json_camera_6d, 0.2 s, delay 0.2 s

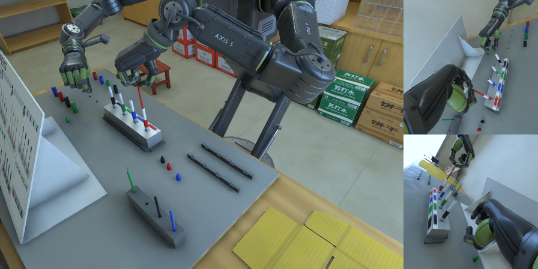R -345 -122 814, 20 96 19, 26 13 -96, 9, tips 18 30 106, 18 65 107, 6 43 74, -10 40 66, -22 39 60. L -161 -115 666, -5 75 66, 100 3 4, 0, tips 18 -37 106, 20 -53 108, 6 -45 63, -11 -43 55, -22 -42 51. Base. Camera 1361, -3 -75 -66
{"right": {"position": [-0.345, -0.122, 0.814], "rotation": [0.945, -0.244, 0.219, 0.256, 0.134, -0.957], "gripper": 0.009, "thumb": [0.018, 0.030, 0.106], "index": [0.018, 0.065, 0.107], "middle": [0.006, 0.043, 0.074], "ring": [-0.010, 0.040, 0.066], "little": [-0.022, 0.039, 0.060]}, "left": {"position": [-0.161, -0.115, 0.666], "rotation": [-0.009, -0.665, 0.746, 0.998, 0.035, 0.043], "gripper": 0.000, "thumb": [0.018, -0.037, 0.106], "index": [0.020, -0.053, 0.108], "middle": [0.006, -0.045, 0.063], "ring": [-0.011, -0.043, 0.055], "little": [-0.022, -0.042, 0.051]}, "base": [0.000, 0.000, 0.000]}

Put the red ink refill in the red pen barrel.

{"right": {"position": [-0.345, -0.121, 0.814], "rotation": [0.945, -0.244, 0.218, 0.256, 0.133, -0.957], "gripper": 0.009, "thumb": [0.018, 0.029, 0.106], "index": [0.018, 0.065, 0.107], "middle": [0.006, 0.043, 0.075], "ring": [-0.010, 0.040, 0.065], "little": [-0.020, 0.039, 0.060]}, "left": {"position": [-0.159, -0.076, 0.701], "rotation": [-0.010, -0.671, 0.741, 0.998, 0.035, 0.045], "gripper": 0.000, "thumb": [0.019, -0.041, 0.105], "index": [0.020, -0.049, 0.106], "middle": [0.007, -0.045, 0.063], "ring": [-0.011, -0.043, 0.055], "little": [-0.022, -0.042, 0.051]}, "base": [0.000, 0.000, 0.000]}
